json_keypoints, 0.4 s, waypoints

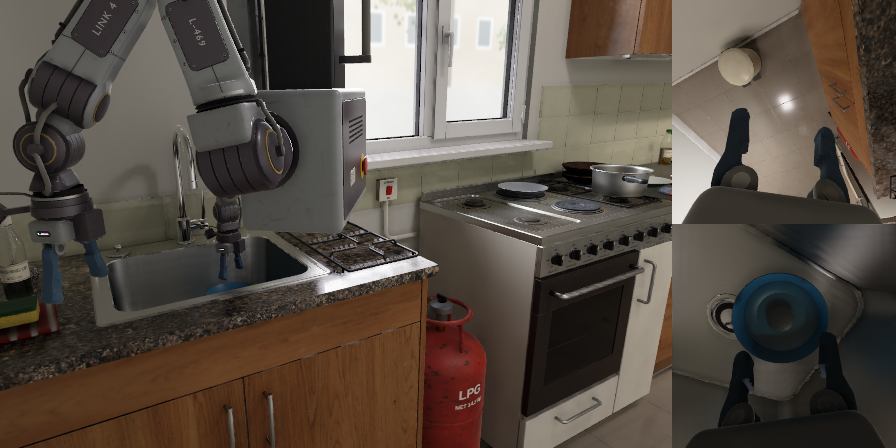R 348 -390 116, 1 0 -100, -18 -98 0, 72. L 254 295 378, 0 0 -100, 0 -100 0, 72. Base. Camera -195 794 616, 18 -94 -28, -98 -18 -2
{"right": {"points": [346.6, -390.1, 236.1, 356.0, -345.0, 116.1, 339.3, -435.3, 116.0]}, "left": {"points": [254.3, 295.6, 498.5, 254.2, 249.5, 378.5, 254.3, 341.5, 378.4]}, "base": [0.0, 0.0, 0.000]}

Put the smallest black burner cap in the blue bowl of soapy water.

{"right": {"points": [334.7, -399.9, 327.3, 343.2, -354.3, 207.4, 326.5, -444.8, 207.2]}, "left": {"points": [254.1, 295.3, 498.6, 254.0, 249.2, 378.6, 254.1, 341.2, 378.5]}, "base": [-0.1, -0.1, 0.000]}
